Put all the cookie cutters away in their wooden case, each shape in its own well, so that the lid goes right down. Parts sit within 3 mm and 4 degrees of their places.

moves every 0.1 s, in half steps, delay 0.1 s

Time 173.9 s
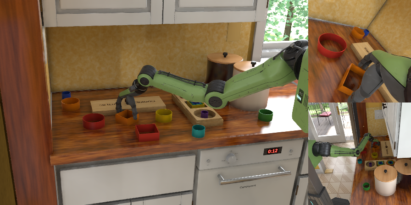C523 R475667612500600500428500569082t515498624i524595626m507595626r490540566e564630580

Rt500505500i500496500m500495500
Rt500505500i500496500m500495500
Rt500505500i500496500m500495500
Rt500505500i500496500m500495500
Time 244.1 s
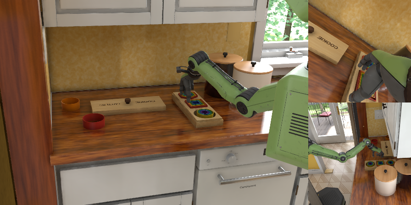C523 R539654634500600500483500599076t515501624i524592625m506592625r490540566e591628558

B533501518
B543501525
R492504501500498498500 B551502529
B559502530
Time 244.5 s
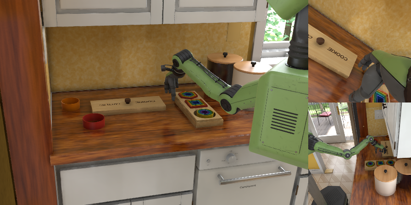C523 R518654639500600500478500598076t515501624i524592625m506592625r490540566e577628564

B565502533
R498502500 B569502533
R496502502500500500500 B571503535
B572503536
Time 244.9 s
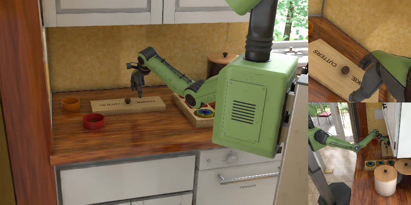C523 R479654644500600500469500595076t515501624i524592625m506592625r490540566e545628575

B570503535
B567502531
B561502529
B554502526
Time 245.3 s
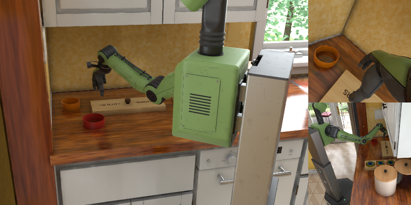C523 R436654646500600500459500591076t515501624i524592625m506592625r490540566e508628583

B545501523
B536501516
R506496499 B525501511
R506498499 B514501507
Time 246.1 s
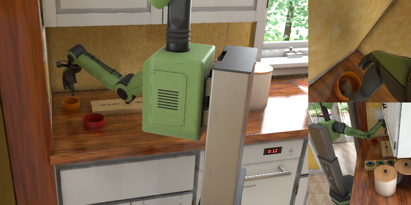C523 R407654645500600500453500588076t515501624i524592625m506592625r490540566e479628588

hold
R498508500t500496500i500504500m500504500
R500514500t500490500i499507501m500511500
R500518500500498500500
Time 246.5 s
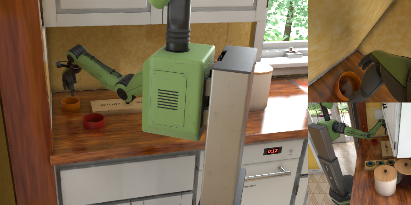C523 R406655645500600500453500588081t515498624i524595625m506595626r490540566e479628588

R496520500i500506499
R496530498500498500500i500503499
R498540498500498500500t500499500
R500540500
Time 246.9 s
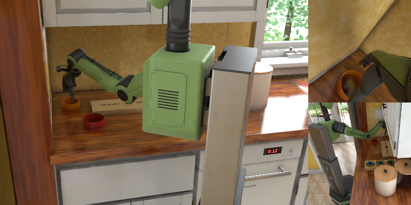C523 R406660645500600500452500588096t515491624i524602625m506603626r490540566e479629587

R500532500
R500522498
R500516498500498500500
hold
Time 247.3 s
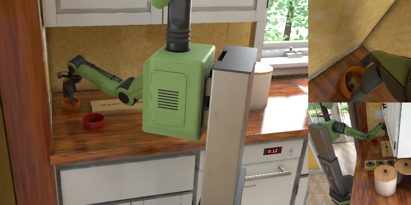C523 R406667645500600500452500588096t515491624i524602625m506603626r490540566e480631586

R500502500
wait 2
Rt500506500i500494500m500496499
Rm500496499
Ri500495500m500495500
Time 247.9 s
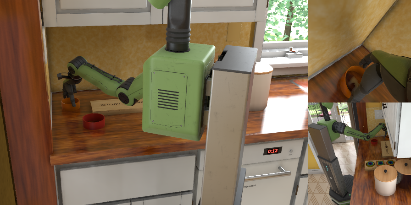C523 R406667645500600500451500587095t515492624i523600625m506602625r490540566e480631586

Ri500495500m500494501
Ri500495500m500494500
Rt500497499i500495500m500495500
Rt500494499i500499500m500495500
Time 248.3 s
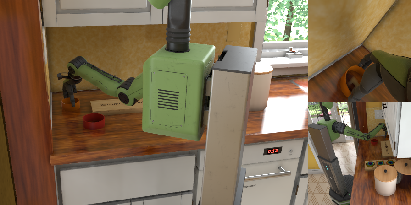C523 R406667645500600500451500587081t515498625i523593625m506594625r490540566e480631586

Ri500501500m500495500
Rm500495500
Rm500495500
Rm500495500
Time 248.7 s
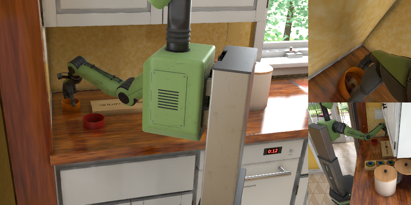C523 R406667645500600500451500587084t515492624i523592625m506588625r490540566e480631586

Rt500501500i500499500m500499500
Rt500507502i500497501m500499500
Rt500512503i500495501m500497500r500500497
Rt500513502i500494500m500495499
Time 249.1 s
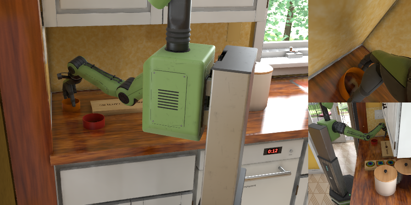C523 R406667645500600500451500587082t515492624i523591626m506587625r490540566e480631586

Rt500510502m500493499r500500497
R500494500m500492499r500500497
R500480500500502500500
R500462500t499510501i500497500m500491499r500500497
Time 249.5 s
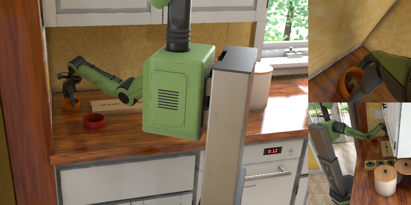C523 R406667645501600500451500587078t515495625i524588626m506587625r490540562e480631586

R500450500m500492499r500501497
R500450500500502500500
R502456500
R502472500r500501498
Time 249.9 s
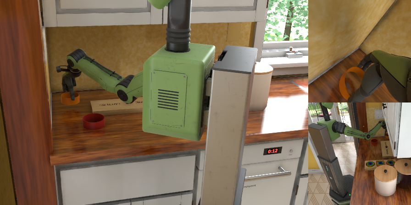C523 R405658645500600500452500588078t515495625i524587625m506587625r490541558e479629587

hold
hold
R500500500r500501499
hold
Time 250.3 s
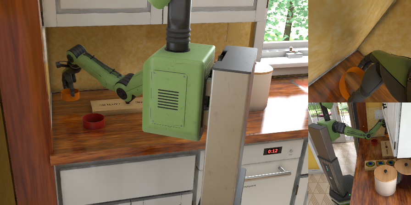C523 R406655645500600500453500588078t515495624i524587625m506587625r490542556e479628588

B498500499
B492500497
B483500496
B473500497
B465500499
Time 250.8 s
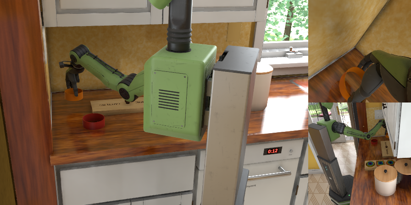C523 R411655647501600500455500589078t515495624i524587625m506587625r490543556e484628588

B457499498
B450499495
R500498498 B443499492
B438499487
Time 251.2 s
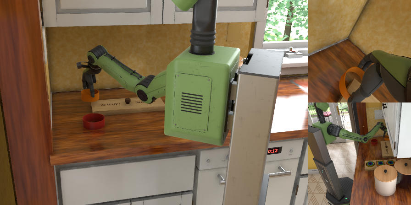C523 R432655644501600500457500590078t515495624i524587625m506587625r490543556e502628583

B433499485
B430500482
B427500480
R502498500 B426500479
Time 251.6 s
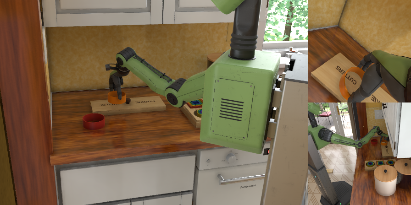C523 R465655639500600500461500592078t515495624i524587625m506587625r490543556e532628575

Rt501510502 B426500479
B427500477
B429500478
B432500478
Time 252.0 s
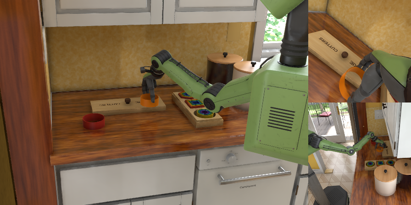C523 R502654632500600500467500594078t515494625i524587625m506587625r490543556e565628565

B436500479
B441500480
B448500483
B455500485
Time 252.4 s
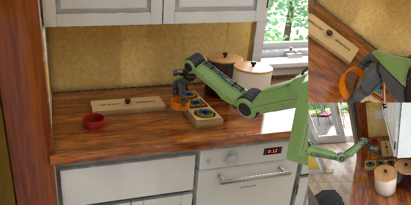C523 R536654625500600500472500596078t516494625i524587625m506587625r490543556e595628554

R496502500 B463500488
B471500490
B480500493
B489500496
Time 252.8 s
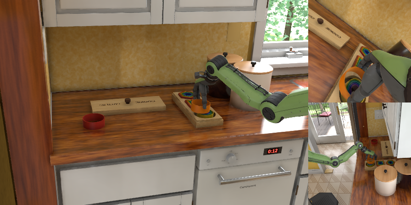C523 R556654619500600500475500597078t516494625i524587625m506587625r490543556e612628546

Rt499510502
hold
hold
hold
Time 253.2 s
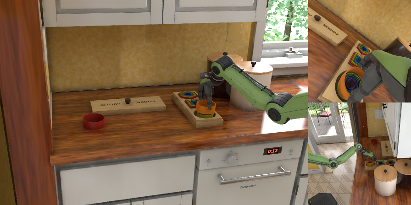C523 R559655619500600500476500597078t515494625i524587625m506587625r490543556e616628545

hold
R500502500502492496500 B500500500
R498510504503488494500
R496520502503490494500
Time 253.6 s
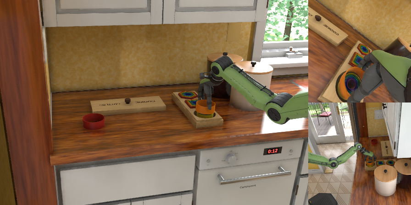C523 R559655619501600500474500597078t515494625i524587625m506587625r490543556e615628545

R500526500
R500526498500498500500
R500524500
R498522500
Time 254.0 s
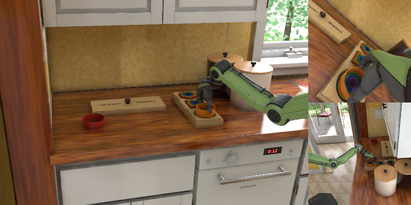C523 R559659619504600502470499595078t515494625i524587625m506587625r490543556e616629544

R500520500
R500516498500498500500
R500512498
hold
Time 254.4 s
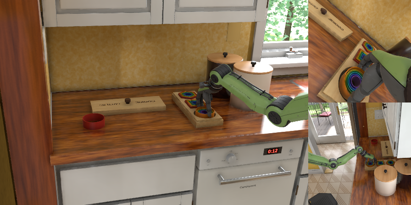C523 R559663619504600502469500595078t515494625i524587625m506587625r490543556e616630544

R500502500
Rt499509501
hold
Rt499507501m500494499
Rt500502501i500499500m500498500
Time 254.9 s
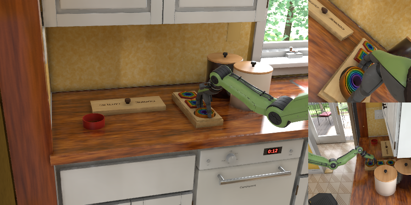C523 R559664619504600502469499595078t515494625i524587625m506587625r490543556e616630543

Rt500499500i500501500m500501500
Rt501499500i500503500m500503500
Rt501498499i500504500m500504500
Rt500497499i500505500m500504500
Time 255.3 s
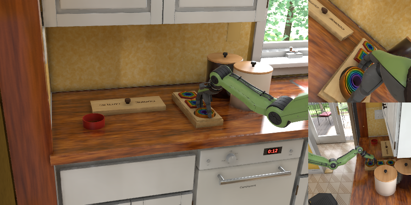C523 R559664619504600502469499595081t515492624i524588625m506588625r490543556e616630543

Rt500497499i500513500m500513500r500498504
Rt500497499r500499505
Rt500500501r500499505
Rt500502501r500499506
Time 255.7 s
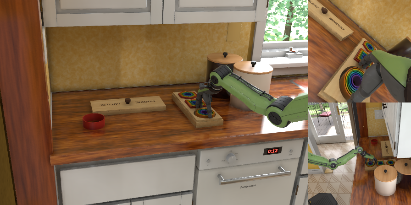C523 R559664619504600502469499595096t515489623i524602626m506600625r490541559e616630544

R500498500r500499505
R500490500
R500478500
R500466498500502500500r500500501
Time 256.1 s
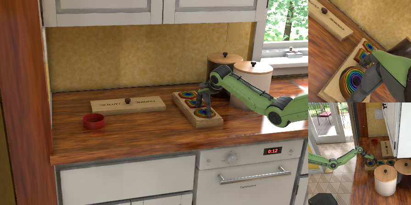C523 R559664619504600502469499595096t515491624i524603625m506602625r490540565e616630544

R500460498
R500464500
R500472500
R500484500
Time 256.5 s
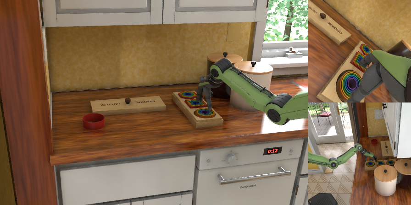C523 R559656619504600502470499595096t515491624i524603625m506602625r490540566e615628545

hold
hold
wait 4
R500502500
hold
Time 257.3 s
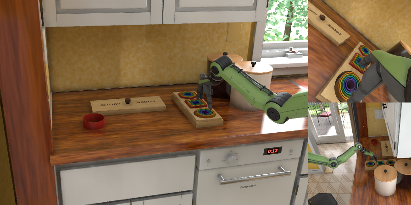C523 R559654619504600502470499595096t515491624i524603625m506602625r490540566e615627545

hold
hold
B503500503
B512500511
B526501523
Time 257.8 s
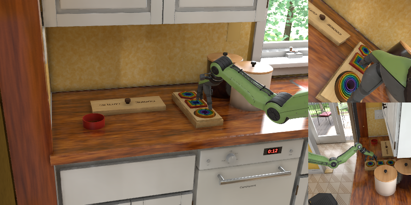C523 R559655619504600502470499595096t515491624i524603625m506602625r490540566e615627545

R492504501 B540501535
R486506501 B551502545
B559503552
B565503558
